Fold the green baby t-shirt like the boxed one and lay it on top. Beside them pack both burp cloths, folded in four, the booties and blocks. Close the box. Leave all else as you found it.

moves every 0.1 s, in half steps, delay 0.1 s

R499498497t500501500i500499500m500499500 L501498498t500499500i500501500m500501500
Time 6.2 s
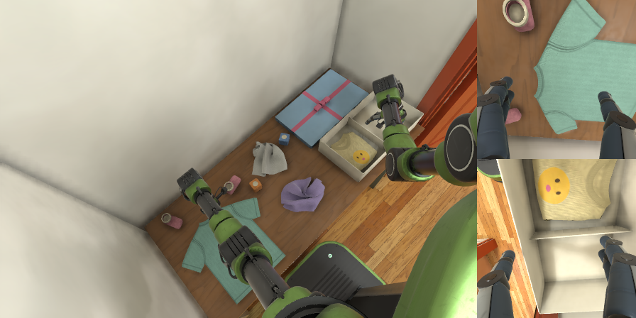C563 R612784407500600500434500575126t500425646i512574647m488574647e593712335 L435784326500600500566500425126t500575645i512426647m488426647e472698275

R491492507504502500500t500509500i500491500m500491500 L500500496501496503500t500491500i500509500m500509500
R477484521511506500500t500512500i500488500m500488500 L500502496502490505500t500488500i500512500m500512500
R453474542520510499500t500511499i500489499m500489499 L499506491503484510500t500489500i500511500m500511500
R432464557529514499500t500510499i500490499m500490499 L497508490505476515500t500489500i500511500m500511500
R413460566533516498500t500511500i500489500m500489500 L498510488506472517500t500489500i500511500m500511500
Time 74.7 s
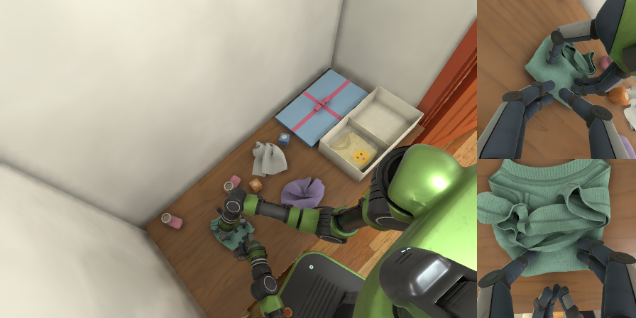C563 R450808312507599492574500568062t500460646i512539646m488539647e541752302 L460802300454572552527455585006t500512646i512489646m488489647e511751178

R535500484492502491500m500501500 L516500509
R523500490 L511500506502500501500
R515500494495500496500
Ri500501501
hold
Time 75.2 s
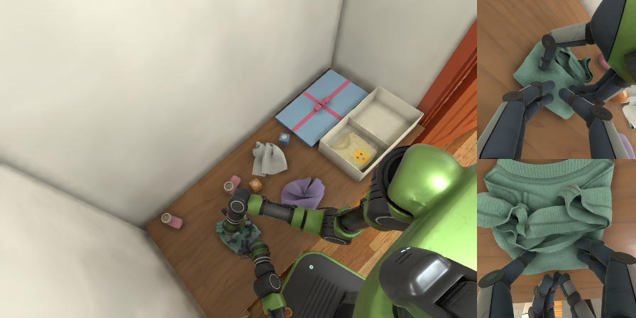C563 R456808309511599487574500567062t500460646i512539646m488539647e544753301 L462802302454571552527455585006t500512646i512489646m488489647e509751178

hold
hold
Rt500500499
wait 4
Rt500500501 L498502503
L496504505
L494506508
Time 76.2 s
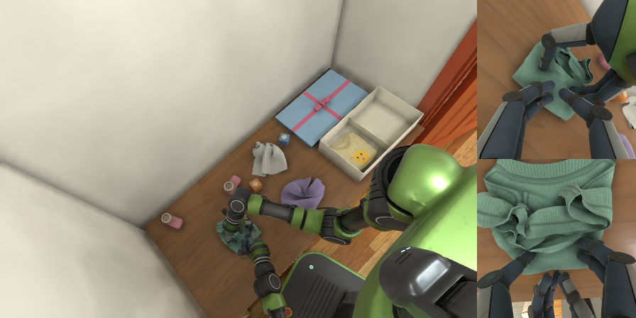C563 R456808309512598487574500567062t500460645i512539647m488539647e544753301 L462802302454571553527455585006t500512646i512489646m488489647e509751178

L495506506
L495508506
L496508505
L496510505
L498510503
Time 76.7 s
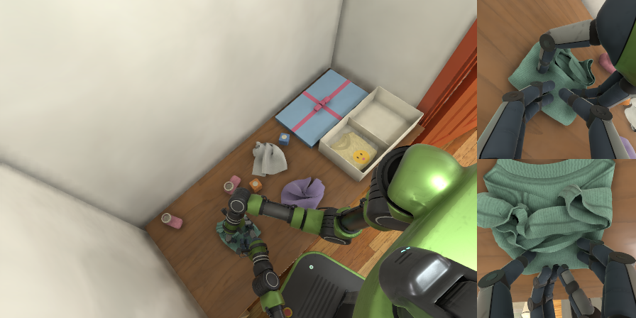C563 R456808309512598487574500567062t500460646i512539647m488539647e544753301 L460804304454571553527455585006t500512646i512489646m488489647e509752180

L499512502
L502512501
L502512501
L502512501
L500512500
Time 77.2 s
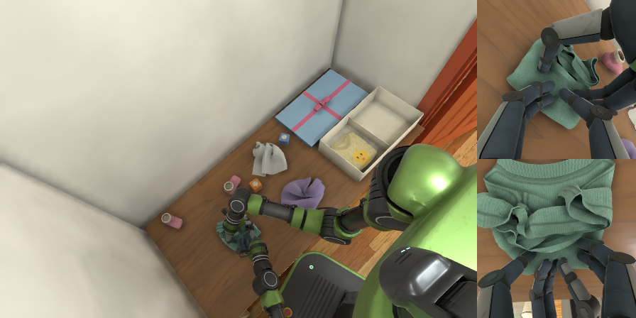C563 R456808309512598487574500567062t500460646i512539647m488539647e544753301 L460807304454571553527455585006t500512646i512489646m488489647e509752181

L501514498
L501514498m500499500
R501498498i500501500 L501498498
Lm500496502
Lm500495502
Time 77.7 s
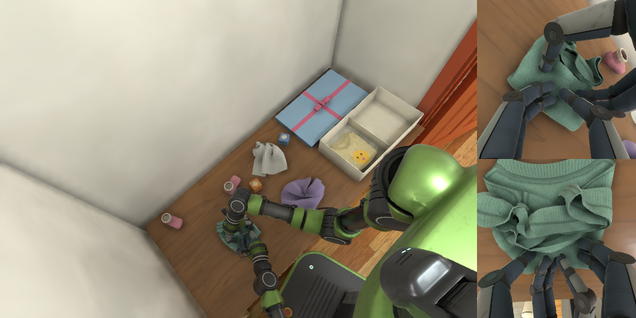C563 R456808309512598487574500567062t500460646i512539647m488539647e544753301 L460808304454571553527455585004t500512646i512489646m488492645e509752182

R502500501t500500499 Lm500495502
L503500500m500495502
hold
Lm500495502
R500498500503500502500
R499494504508500506500 L503504500
R496494509512500511500t500501501 Lm500494502
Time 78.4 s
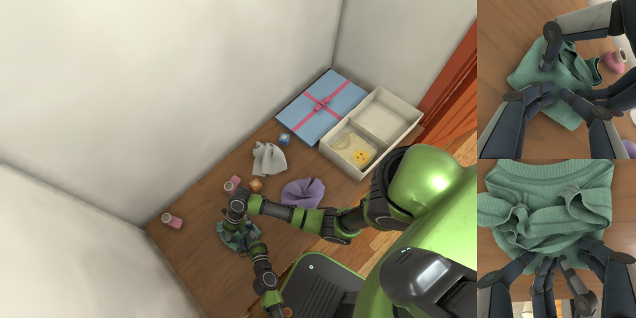C563 R456808309512599487574500567062t500460645i512539647m488539647e544753301 L460808304454571553527455585005t500512646i512489646m488490646e509752182

R489496514515500514500
R485496516515500514500t500500501i500500499
R483498520515500514500
R484498518515500514500 Lm500493502
R484498518515500514500i500500501 Lm500493503
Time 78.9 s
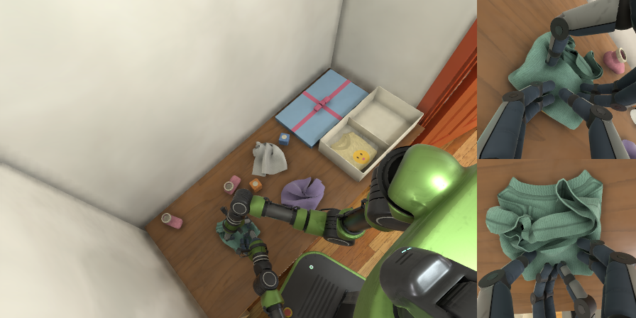C563 R453807312503600497574500567062t500460646i512539646m488539647e547754300 L460808304454571553527455585005t500512646i512489646m488491646e509752182

R484498518513500512500i500500501 Lm500492503
R483500520510500510500
R483500520508500509500t500500499
R483500520508500509500 Lm500492503
R483500520508500509500
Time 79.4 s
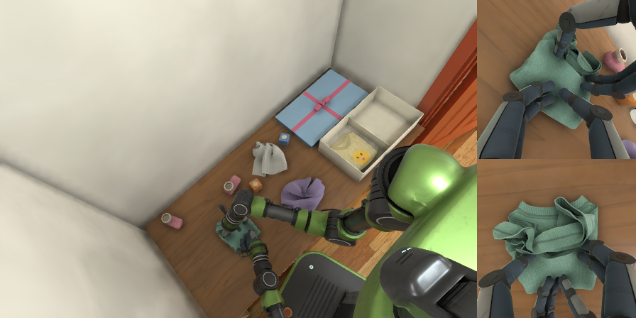C563 R449807317495600506574500567062t500460646i512539647m488539647e547754300 L460808304454571553527455585005t500512646i512489646m488490646e509752182

R483500520508500509500 Lm500491503
R483500520508500506500
R483500520506500505500m500499500
R483500520
R483500520500500500500t500500501 Lm500490503
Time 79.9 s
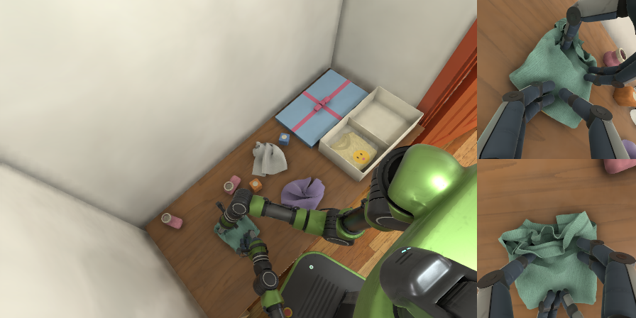C563 R445807321490599512574500567062t500460645i512539647m488539647e546754301 L460808304454571553527455585005t500512646i512489646m488490646e509752182

R483500520497500498500
R483502520495500496500m500501500
R482502521495500496500
R482500521495500496500 Lm500490503
R482498521494500495500
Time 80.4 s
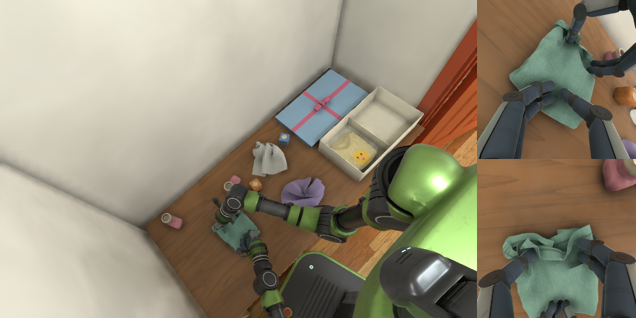C563 R441808326491599510574500567062t500460646i512539647m488539647e540752303 L460808304454571553527455585005t500512646i512489646m488490646e509752182

R482498521490500493500 Lm500489504
R482498521490500490500t500499499
R484496518490500490500
R485494516492500491500
R488494513492500494500
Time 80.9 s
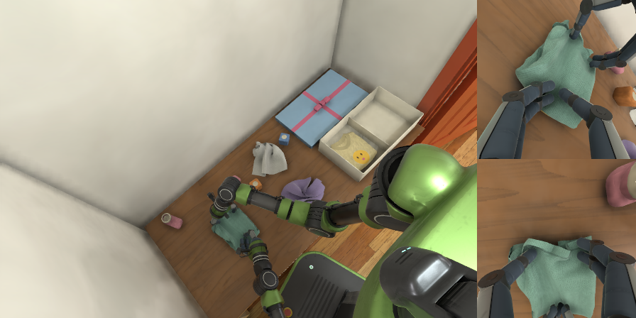C563 R437808330498600503574500567062t500461645i512539647m488539647e530749308 L460808304454571553527455585006t500512646i512489646m488489647e509752182

R491494508
hold
Rt500498501
hold
hold
R505486494t500494500i500504500m500504500 L502502497t500506500i500494500m500484502
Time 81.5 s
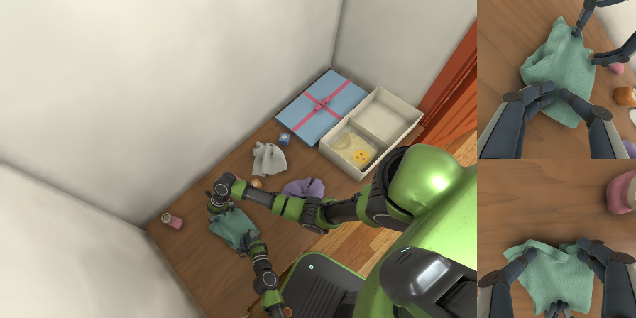C563 R436807331500600499574500568062t500460645i512539647m488539647e528748310 L460808304453571553527454585006t500512646i512489646m488489647e509752182

R510472490502500501500t500493500 L504496495498500499500t500508500i500492500m500480501
R512452487502494501500t500493500m500503500 L505476486495500496500i500493500m500479501
R511440488500486500500t500495500 L506456475492500494500m500481501
R512440491500480500500 L500448457488498489500m500487501
R511450496500476500500t500501500 L492450441484496485500m500502500
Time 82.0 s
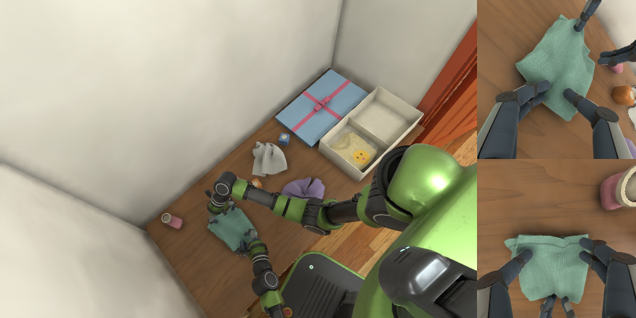C563 R437801330500600500571500570072t500453646i512543647m488543647e530748309 L460805303455573551526456586026t500519646i512482646m488472648e509752180

R511464498500476500500t500503500 L483458430483496482500m500511499
R512472501500476500500 L481466426483498482500m500512499
R512478504500478500500 L476470425483498482500m500509499
R511480506500478500500 L476474425482498484500
R512480507500476500500 L472474427480498483500
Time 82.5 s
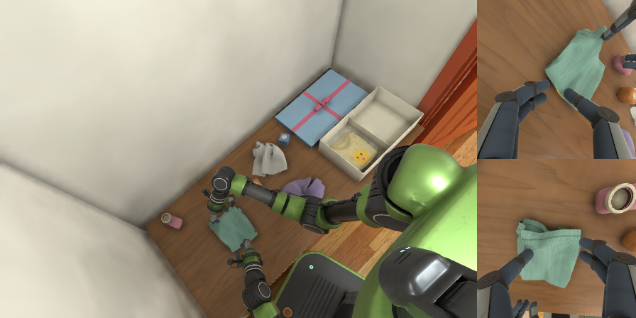C563 R440793330500600500558500581070t500455646i512543647m488543647e529748310 L457796288464583541520463591023t500520646i512481647m488479647e518749175

R514478505500474500500 L471476428478496479500
R514478505500470500500 L471476436475496476500
R515478506500468500500 L470476443472496474500
R515480506500466497500 L471478448469496472500
R517482508500466497500 L472480454467494470500
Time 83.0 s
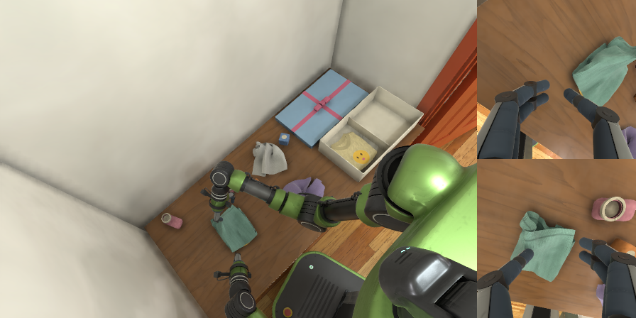C563 R442788331499600500540500591070t500455646i512543647m488543647e527747312 L451791274477594526513476596022t500520646i512481647m488481647e523750182

R517484508500468500500 L474482458469494472500
R515486506500470500500 L476484465472494474500
R514488505500476500500 L482488471477496480500
R512490504500482500500 L486490479482498484500
R508494503500490500500
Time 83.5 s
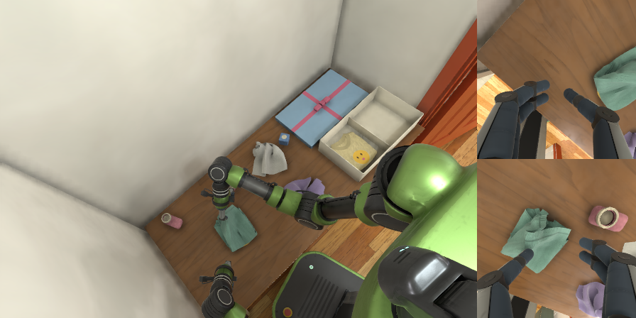C563 R445785333500600500518500598070t500455646i512543647m488543647e525746313 L446788265496600505507495600022t500520646i512481647m488481647e514754193

hold
hold
hold
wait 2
R507494490500508500500 L503500500502500501500t500494500i500505500m500505500
R512488481500516500500 L504500501502500504500
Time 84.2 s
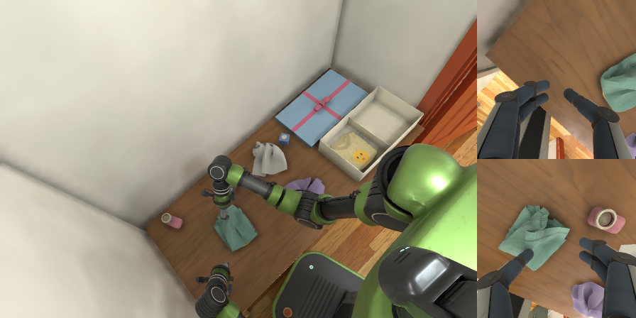C563 R446785333500600500514500599070t500455646i512543647m488543647e525745314 L445787263500600501506499600022t500520646i512481647m488481647e511754196

R517482470500526500500 L505500504505500506500t500494500i500505500m500505500
R520478463500534500500 L508498506508500509500t500496500i500505500m500505500
R523480460500540500500 L513500510511500508500t500494498i500504499m500504499
R521484458500542500500 L513500512511500508500t500499500i500503500m500503500
R519488462500542500500 L514502515510500510500
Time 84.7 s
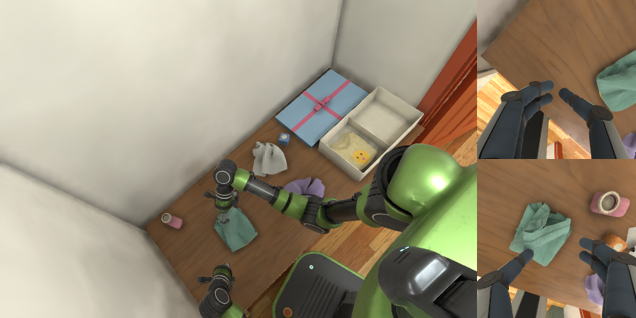C563 R449781327500600500536500593070t500455646i512543647m488543647e532749309 L446788265495600506506495600005t500511645i512489646m488488646e515753193

R518492463498542499500 L514502518512500511500
R515498464495540494500 L517504520515502514500
R513502462490538490500 L520504523518504516500
R511506466488538486500 L523506530520504520500
R507510470486536485500 L525508534522504521500
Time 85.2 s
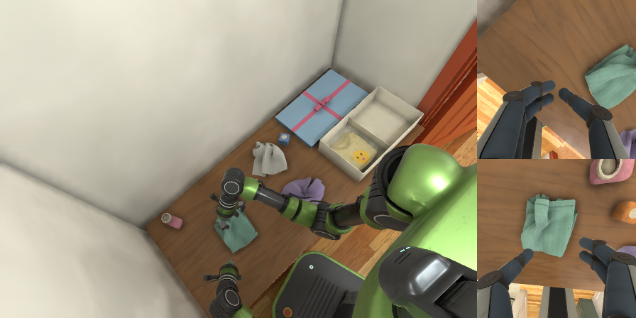C563 R452780319503600498560500580070t500455646i512543647m488543647e537751305 L448788269487598515508486599005t500512646i512490647m488489647e519752188

R501518486485528484500 L522512541523504522500
R493526500482518481500 L520514547525504524500
R481536516480510480500 L512516554525504524500
R474544525480504480500 L507516558523504522500
R470550530479502482500 L502518561523504522500
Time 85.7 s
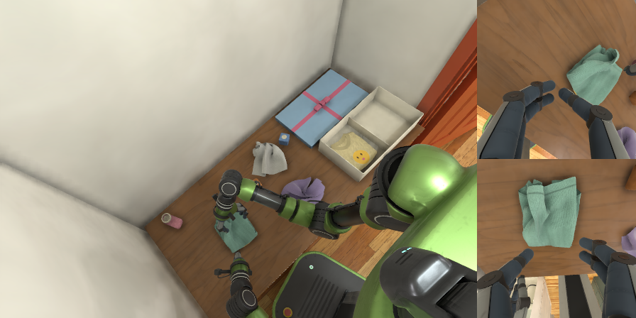C563 R452785316515598484574500567070t500455646i512543647m488543647e535750306 L452791278472591531514472595005t500512646i512490647m488490647e522749179

R472552531480500483500 L497520560522504521500
R476554529480500483500 L493520560518504519500
R478554526480500483500 L488520559514502515500
R482552521482500484500 L486518555510502513500
R485548516484500485500 L484518551508502509500
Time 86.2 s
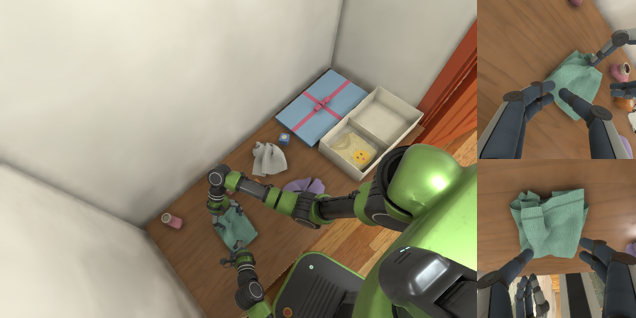C563 R446796322528591469574500567070t500455646i512543647m488543647e521744315 L451795292461581544522461590005t500512646i512490647m488490647e517751180

R490538513487500490500 L486514539505502506500
R493528510490500493500 L488510529505502504500
R498516506 L495504516
hold
L502500501
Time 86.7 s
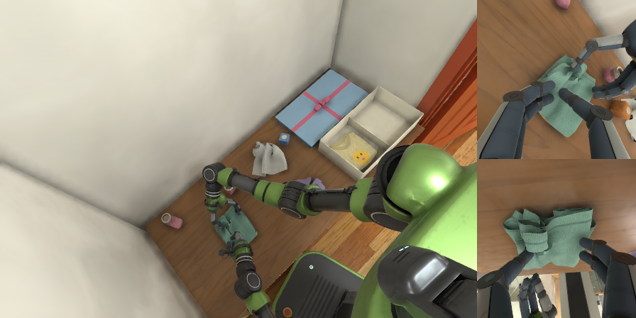C563 R443804325536585461574500567070t500455646i512543647m488543647e512737321 L448798300457577548524459588005t500512646i512490647m488490647e512752185

hold
hold
L494502515
L484508531
L479514542
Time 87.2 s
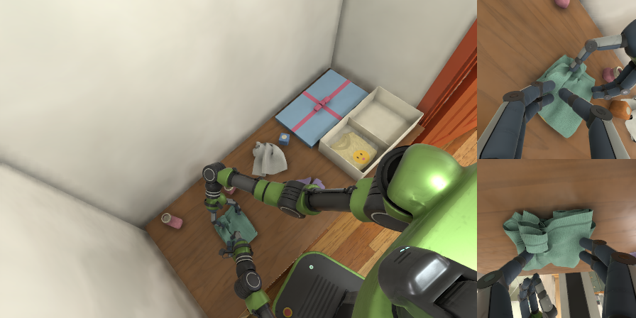C563 R443804325535585461574500567070t500455646i512543647m488543647e512736321 L447798301457577548525458588005t500512646i512490647m488490647e512753186

L477522540
L478530536
L481534528
L490526517
hold
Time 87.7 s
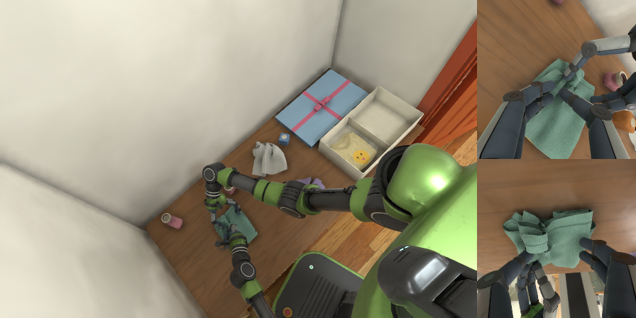C563 R443804325535585461574500567070t500455646i512543647m488543647e512736321 L442803309457577548525458588005t500512646i512490647m488490647e507754194

hold
L500500500
hold
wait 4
L503500500
L503504500
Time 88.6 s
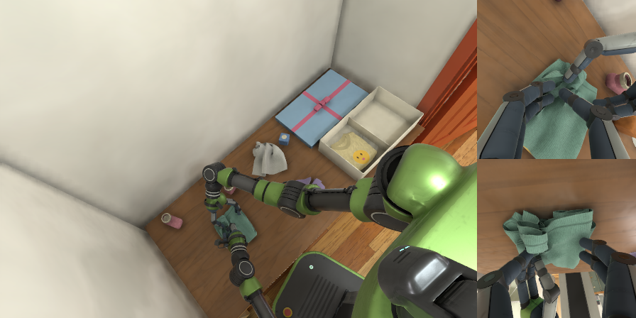C563 R443804325535585461574500567070t500455646i512543647m488543647e512736321 L442805310457577548525458588005t500512646i512490647m488490647e506755195

L503508500
L500508500
L500508500
L501508498
L501510498m500499500
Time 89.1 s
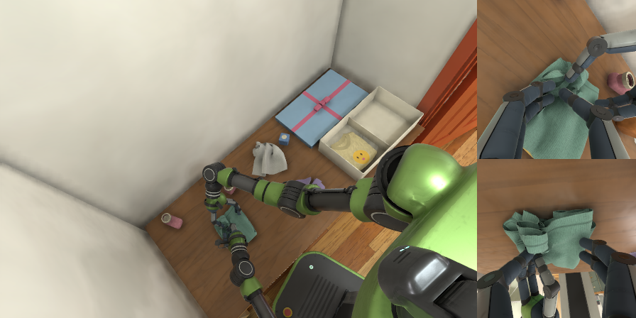C563 R443804325535585461574500567070t500455646i512543647m488543647e512736321 L442807311457577548525458588005t500512646i512490647m488490646e506755196

L501510498
L503512500
L503496500i500499500m500497501
Lm500496502
Lm500495502
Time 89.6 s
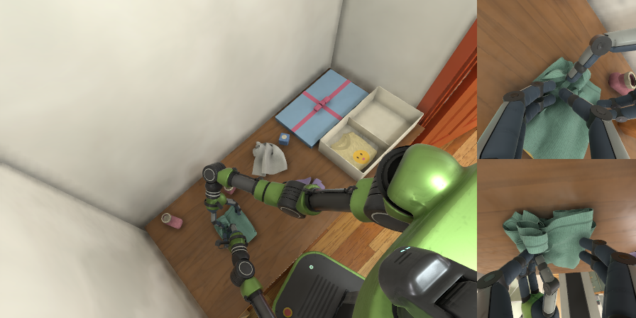C563 R444804325535585461574500567070t500455646i512543647m488543647e512736321 L442807310457577548524458588004t500512646i512490646m488492645e506755196

Lm500496502
Lm500496502
Lm500496502
hold
L501502498
L501506498
hold
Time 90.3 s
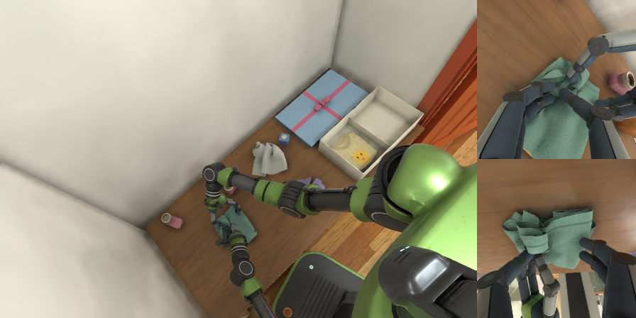C563 R444804325535585461574500567070t500455646i512543647m488543647e512736321 L442807310457577548525458588005t500512646i512489646m488490646e506755196

hold
Lm500495502
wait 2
Lm500494502
R500496500
R497494500
R494490501 Lm500493502
R494488501
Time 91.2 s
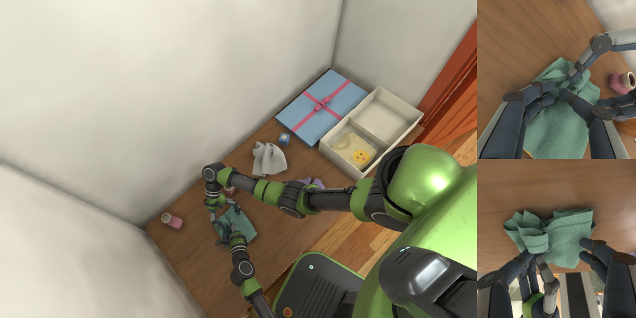C563 R443804326535585461574500567070t500455646i512543647m488543647e511736321 L442807310457577548524458588005t500512646i512490646m488491646e506755196

R494488501
R494488501 Li500500501
R494488501 Lm500493503
R494488501
R494488501
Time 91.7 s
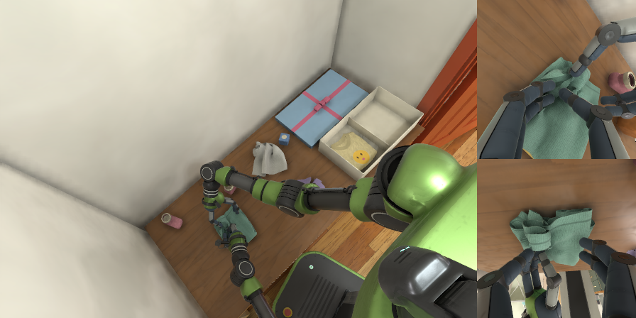C563 R442802326535585461574500567070t500455646i512543647m488543647e510735322 L442807310457576548524458588005t500512646i512490647m488490646e506755196

R493488502 Lm500492503
R493488502
R494488501 Li500499500
R494488501
R494488501
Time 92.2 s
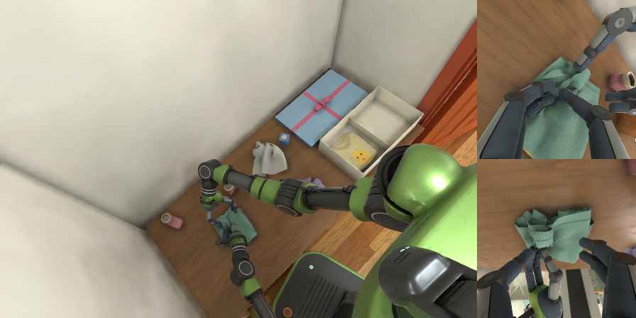C563 R440799327535585461574500567070t500455646i512543647m488543647e509734322 L442807310457576548524458588005t500512646i512490647m488490646e506755196

R493488502 Li500500499
R494488501
R494488501 Lm500492503
R494488501
R494488501 Lm500491503
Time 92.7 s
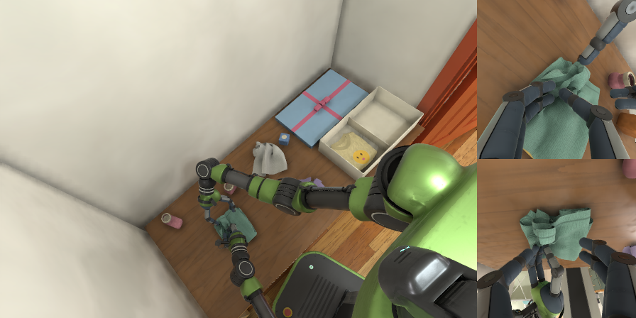C563 R439797327535585461574500567070t500455646i512543647m488543647e508733323 L442807310457576548524458588005t500512646i512490646m488490647e506755196

R494488501
R496490502
hold
hold
hold
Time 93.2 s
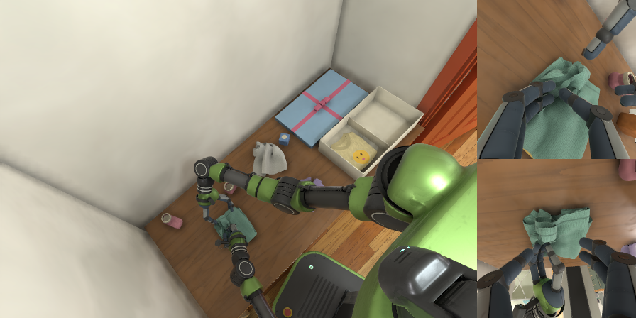C563 R437795328536585461574500567070t500455646i512543647m488543647e507732323 L442807311457576548524458588005t500512646i512490646m488490647e506755196

R503492502506500505500t500504500i500496500m500496500 L508490493t500504500i500495501m500486502
R507484508512500511500t500512500i500488500m500488500 L514476485t500510500i500489501m500478502
R516478512518500516500t500512500i500488500m500488500 L517458478496502499500m500478501
R524476518523502520500t500512500i500488500m500488500 L513446472491504496500m500483500
R536476525524502521500t500512500i500488500m500488500 L498442463481504488500m500491499
R544478531523502520500t500504499i500497499m500497499 L478444453475506484500m500505499
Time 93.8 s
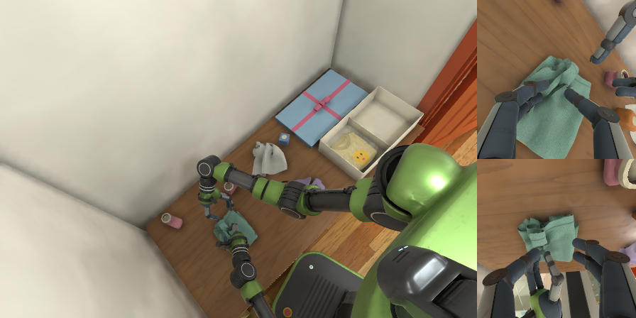C563 R439793330528591468574500567046t500468646i512531647m488531647e514738320 L444802308459578547525460588029t500521646i512480647m488469648e508754193

R548482536520502517500t500511497i500491498m500491498 L459450444470506480500m500511499
R550484537520504517500t500502500i500498500m500498500 L450456443468508479500m500511500
R546488535519504514500t500509498i500493499m500493499 L451464448468510479500m500507500
R544490531519504514500t500500501i500499501m500499501 L455470456468512479500
R541492526516504512500t500505499i500496499m500496499 L459478472468516479500
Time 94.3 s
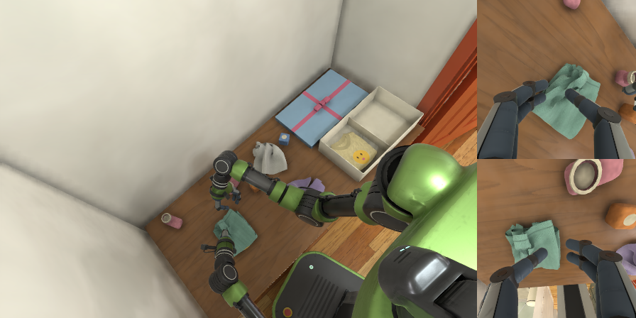C563 R448789338514597483576500565026t500478645i512522646m488522646e528746315 L437792297473591532526475593026t500522646i512479647m488477647e505755199

R536492522514504511500t500511496i500491497m500491497 L458482486470520480500
R533494520514506511500t500498501i500501501m500501501 L456486499472522481500
R528494519512504511500 L453488510472524481500
R528496516510504510500i500505502m500505502 L454490518473524482500
R523496512511504508500 L456492525476522485500
